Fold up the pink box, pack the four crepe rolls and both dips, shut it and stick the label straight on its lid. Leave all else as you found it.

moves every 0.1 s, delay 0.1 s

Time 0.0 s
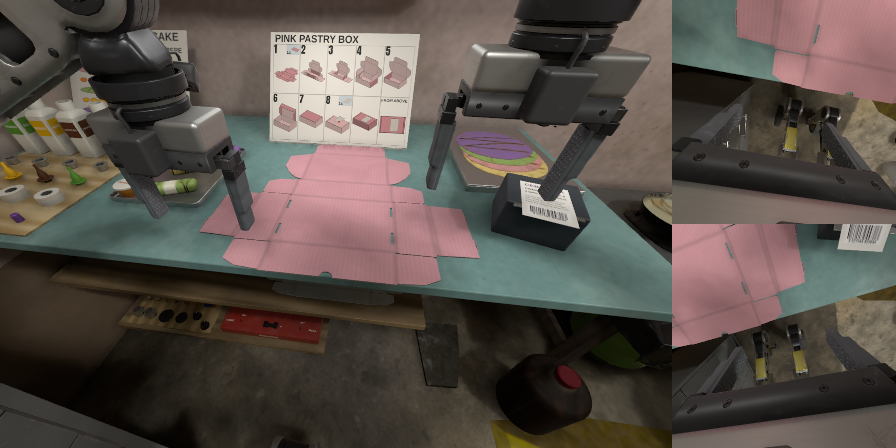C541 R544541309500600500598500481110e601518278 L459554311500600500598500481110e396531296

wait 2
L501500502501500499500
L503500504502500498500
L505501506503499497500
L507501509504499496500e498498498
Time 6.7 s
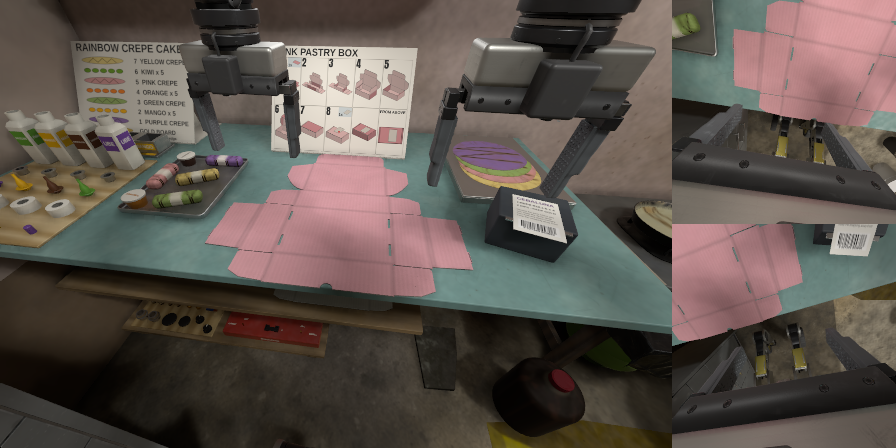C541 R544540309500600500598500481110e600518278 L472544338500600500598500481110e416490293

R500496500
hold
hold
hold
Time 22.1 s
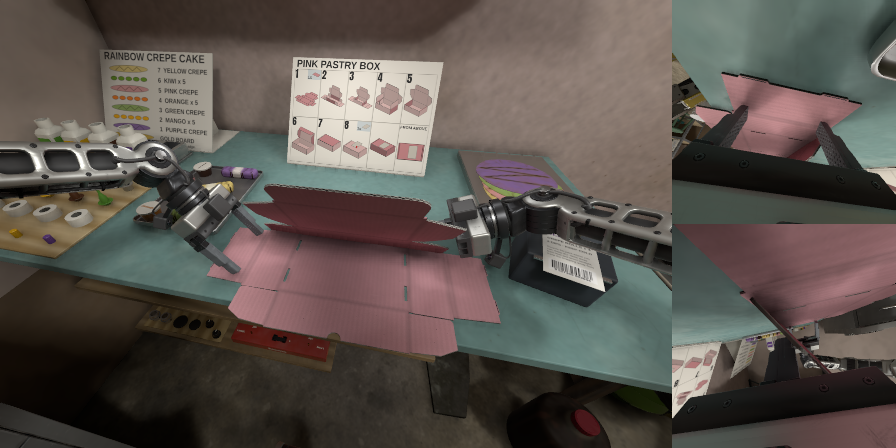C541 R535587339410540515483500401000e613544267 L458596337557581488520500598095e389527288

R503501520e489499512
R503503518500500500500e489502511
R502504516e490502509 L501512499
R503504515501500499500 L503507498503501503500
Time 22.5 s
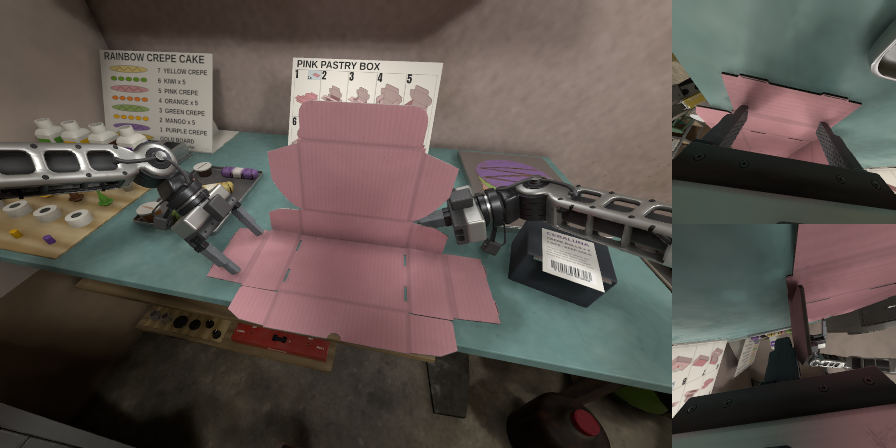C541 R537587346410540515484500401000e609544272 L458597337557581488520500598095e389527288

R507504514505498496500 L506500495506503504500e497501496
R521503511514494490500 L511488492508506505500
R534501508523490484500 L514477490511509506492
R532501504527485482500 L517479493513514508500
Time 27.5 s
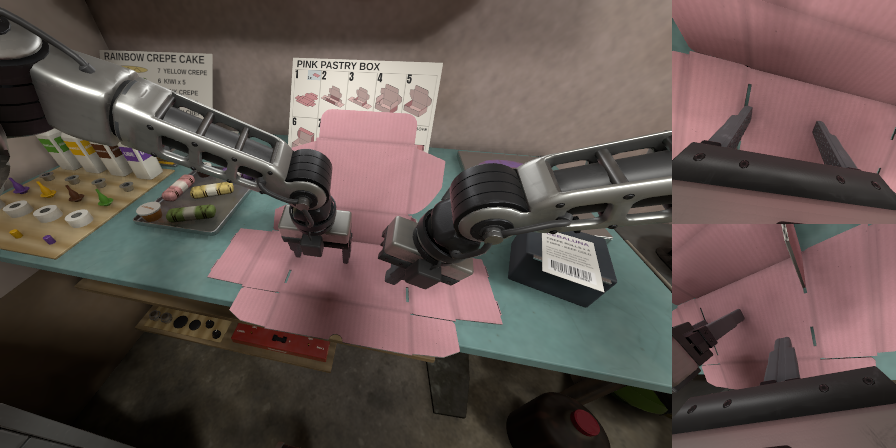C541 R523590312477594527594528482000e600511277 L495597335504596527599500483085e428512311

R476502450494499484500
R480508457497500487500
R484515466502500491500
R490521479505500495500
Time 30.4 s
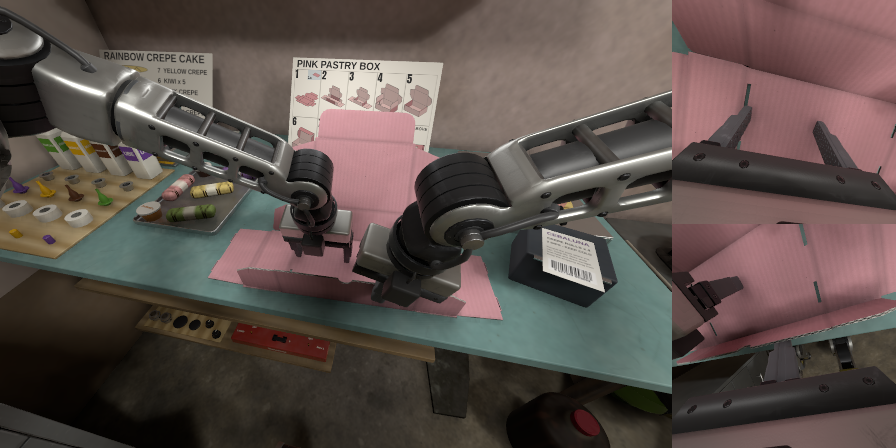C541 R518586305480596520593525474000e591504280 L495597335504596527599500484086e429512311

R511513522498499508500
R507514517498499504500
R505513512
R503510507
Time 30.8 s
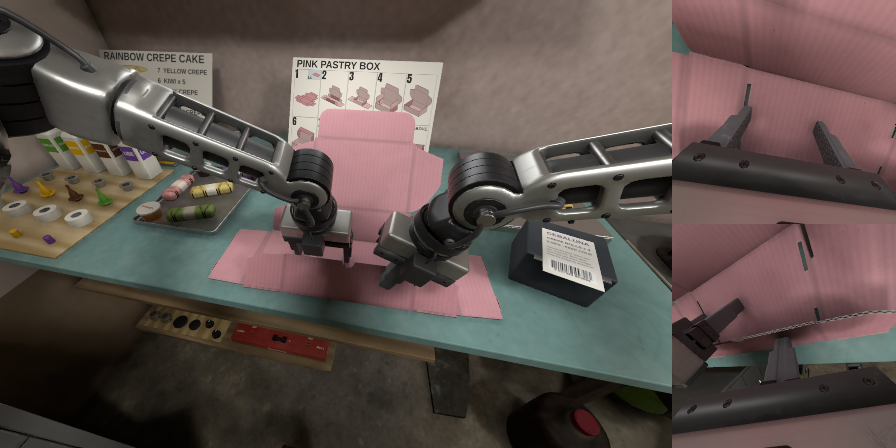C541 R521590313470594517591534474000e600511277 L495597335504596527599500484086e429512311

hold
R501502500500501499500
R499496495501501498500
R496491489502501496500
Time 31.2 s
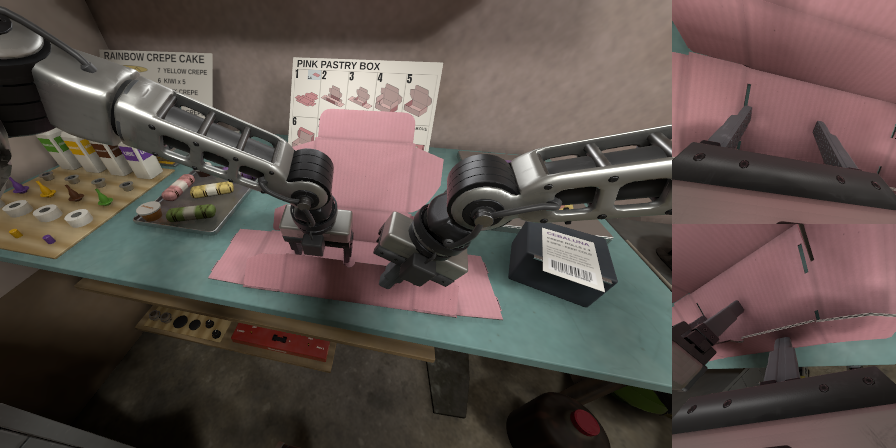C541 R521589313470594518591534474000e600512277 L495597335504596527599500484086e429512311

R492490483502501493500
R491493478502500491500
R495499474500498491500e482483504
R512507474497494498500e509497492
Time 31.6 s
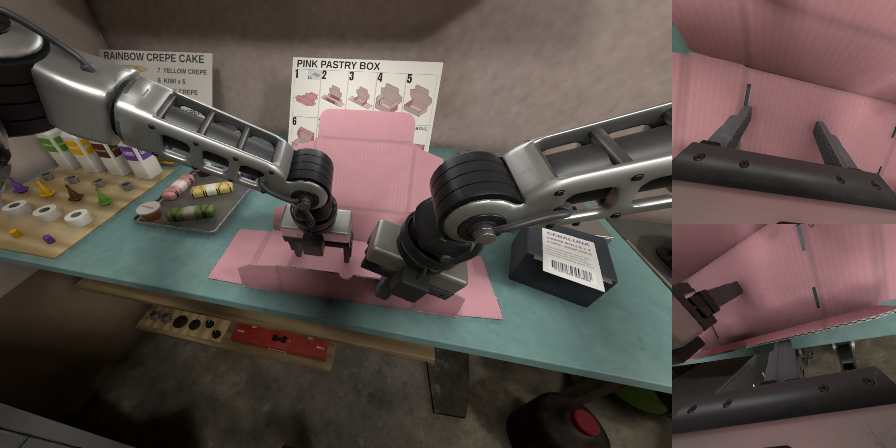C541 R518585304480596521594525475000e595505278 L495597335504596527599500484086e429512311

R530515476494492504500e538513478
R539518483496495504500e545517472
R539516491500498501500e536515472
R535514496e529512474
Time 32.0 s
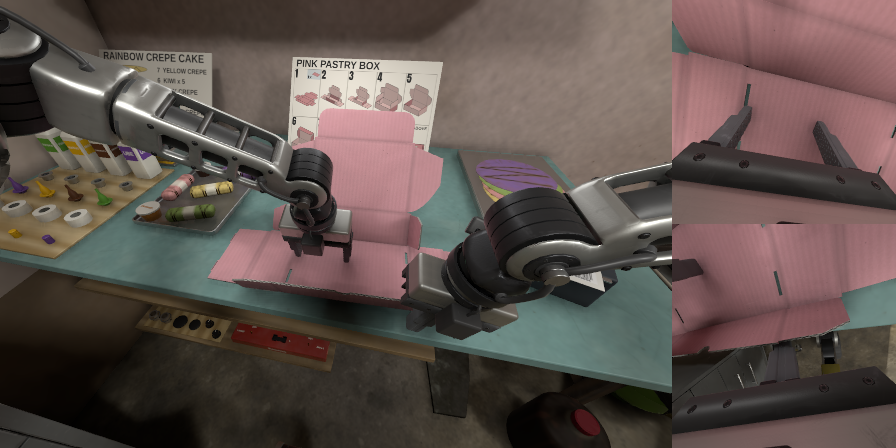C541 R533592294477596515595526482000e609509267 L495597335504596527599500484086e429512311

R529512497501500499500e521509478
R516507499501501499500
R505502501
R501501502500500500500
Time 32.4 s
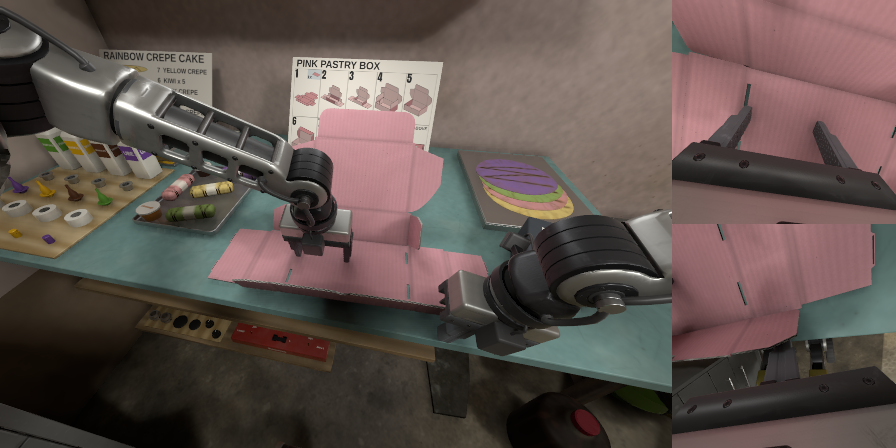C541 R541595293477596517595526482000e615512261 L495597335504596527599500484086e429512311

hold
hold
hold
R505499509499499500500e503506498
R509499518498498500500e506511497
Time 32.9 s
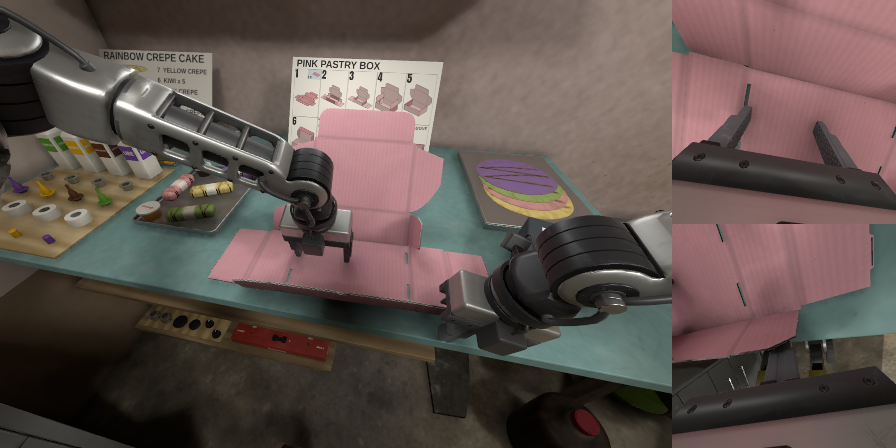C541 R542595294477596517595526482000e616513260 L495597335504596527599500484086e429512311

R509498525496497501500
R506497530494497501500
R498496532494498501500
R489496531494499501500
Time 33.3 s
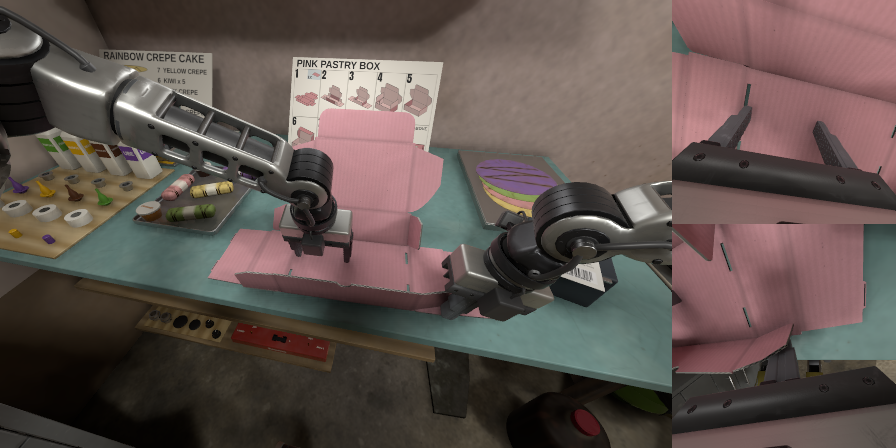C541 R545594305475596509595526484000e614515264 L495597335504596527599500484086e429512311

R480497526496499500500
R474499520
R471501513
R471503506e479498518
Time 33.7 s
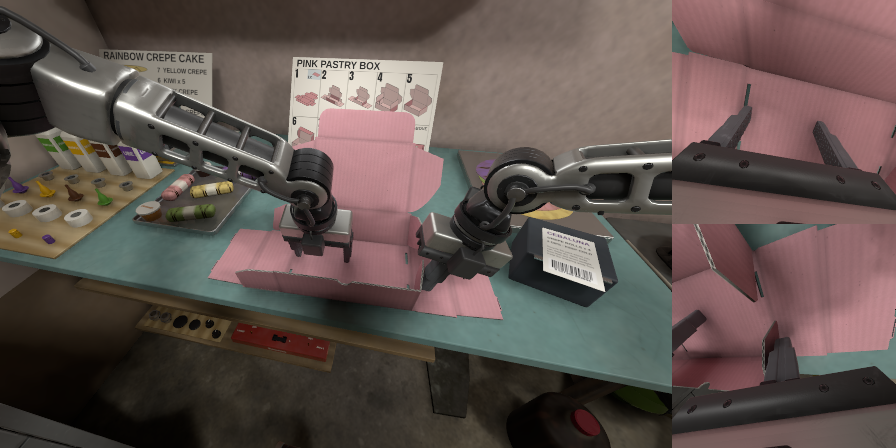C541 R537592314475597504595525485000e607516273 L495597335504596527599500484086e429512311

R473504499e481495514
R477505492
R482504489
R487504490
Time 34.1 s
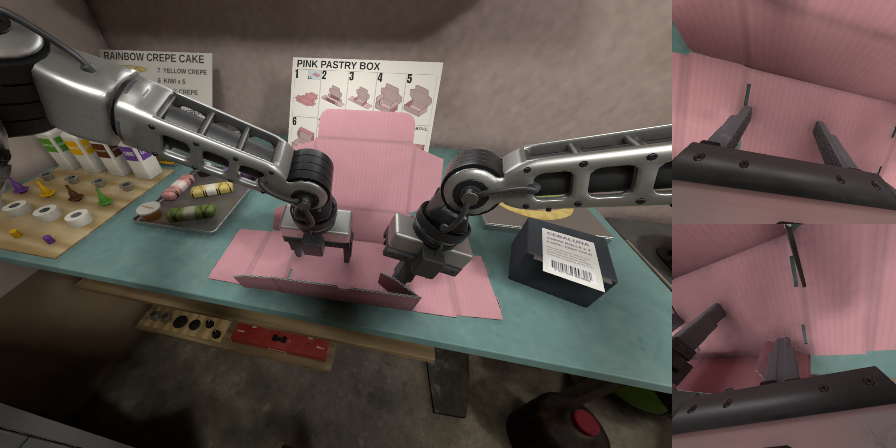C541 R524594313475597505595525484000e597514280 L495597335504596527599500484086e429512311

R492502494499502500500
R497498500499504500500
R503488512499508499500
R506480521498514499500
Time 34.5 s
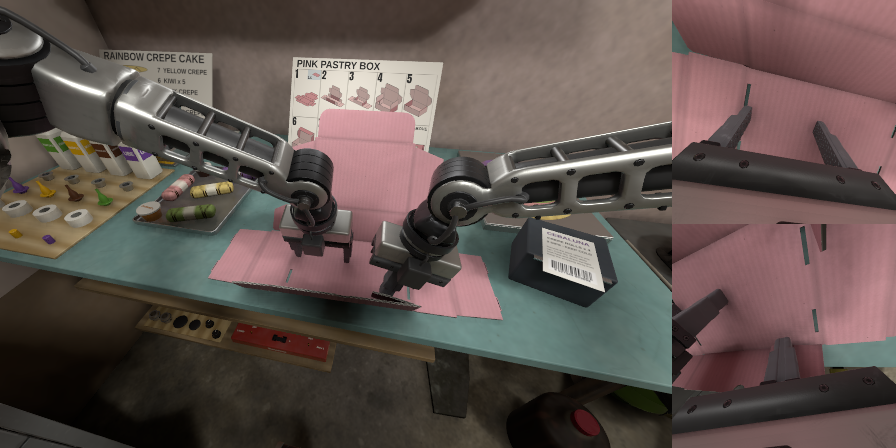C541 R522593311476597505595525480000e596513280 L495597335504596527599500484086e429512311

R506477519497520499500
R504479510496524499500
R501480500494531500500e495479494
R500481492493537501516
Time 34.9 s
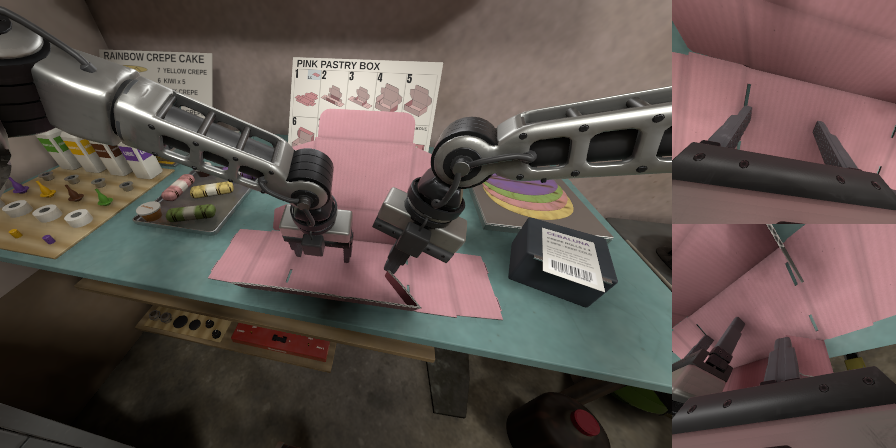C541 R524584317479597508586522454000e595508279 L495597335504596527599500484086e429512311

R499486487493540501500
R498492483492541501517
R497496477492541502500e495479490
R498501472493540503510e494477488
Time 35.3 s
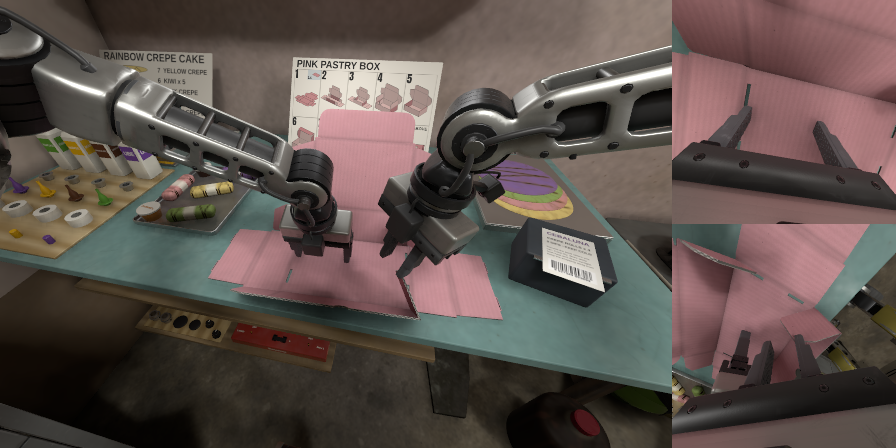C541 R523577310482598509538515409033e593496274 L495597335504596527599500484086e429512311

R498504475494538502500
R498508481495534502505
R499516493497521502500
R500523504498508501500
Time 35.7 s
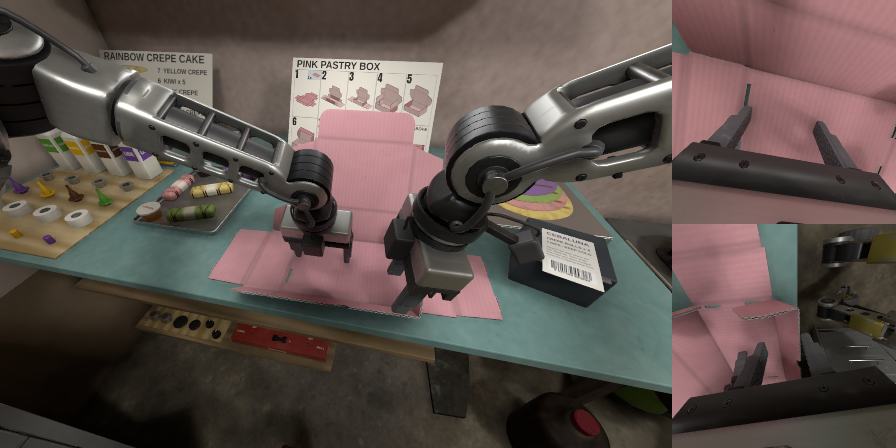C541 R523579301484598510490508401048e590490272 L495597335504596527599500484086e429512311

R501523511
R502517514500500500490
R502511513
R502507510500500500489
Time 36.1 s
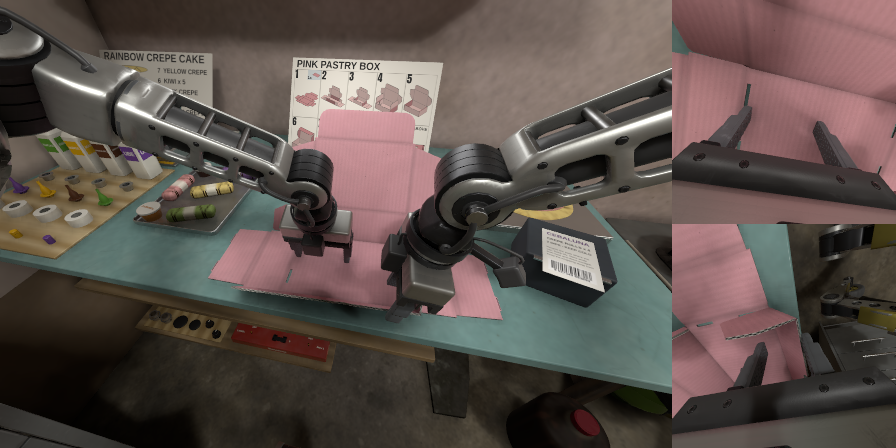C541 R523587303484598510482507402038e588494276 L495597335504596527599500484086e429512311

R501503506
R501501503500500500473
hold
hold
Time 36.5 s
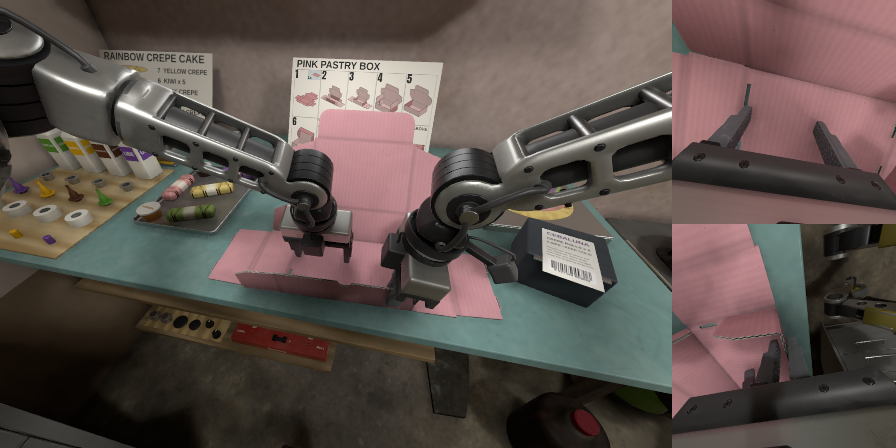C541 R523589306484598510483507402003e588496277 L495597335504596527599500483086e429512311

hold
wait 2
R500502501 L495502497497500499500
R500503501 L492489495495500497495
R500504500 L490474495495500496500
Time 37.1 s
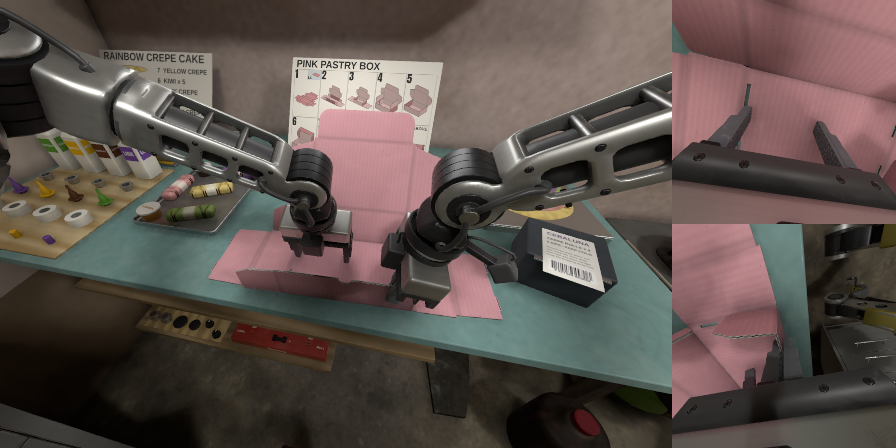C541 R523589306484598510483507402002e588496277 L494597334505597526599500483086e428512310

L489466493496500496488
R500505500 L485470489496500496500
L481476485495500495486
L475480479495500494500e462498476
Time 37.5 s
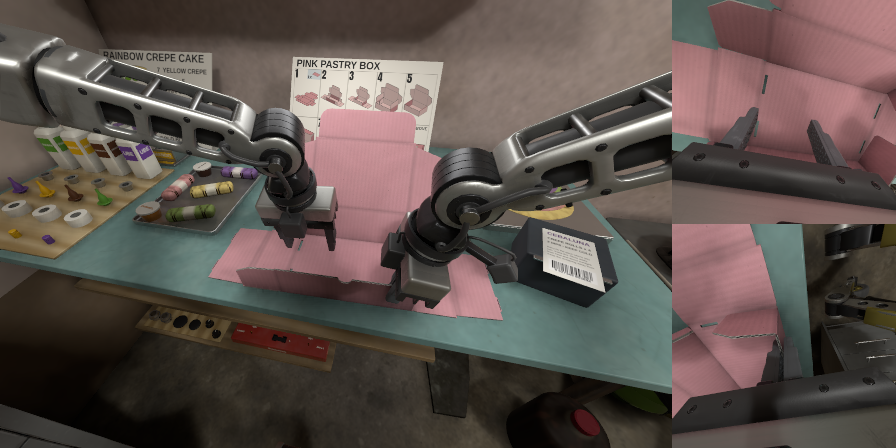C541 R523589306484598510483507402002e588496277 L488583330512598518598491484056e412508303

L470484474495501494474e458502471
L468492469495501494500
L467500466495500495478
L470511467496500495500
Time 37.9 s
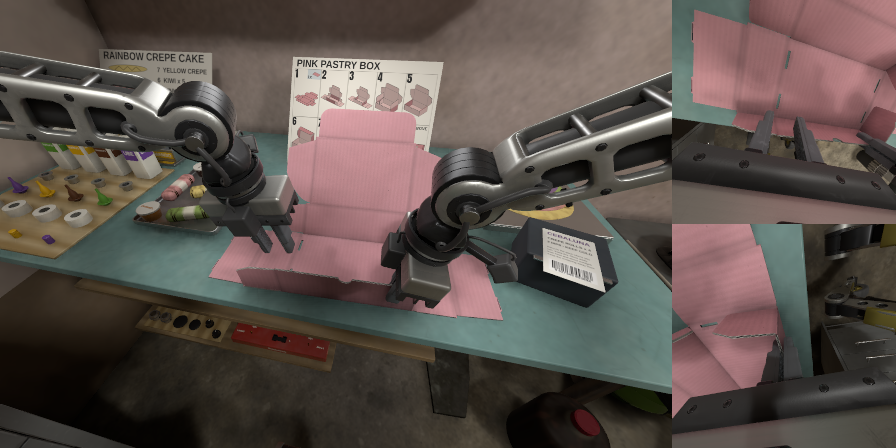C541 R523589306484598510483507402002e588496277 L476578319520597512597482483029e398510292

L476522471497500496495
L485533482498500497500
L494538495
L496529510498501500500
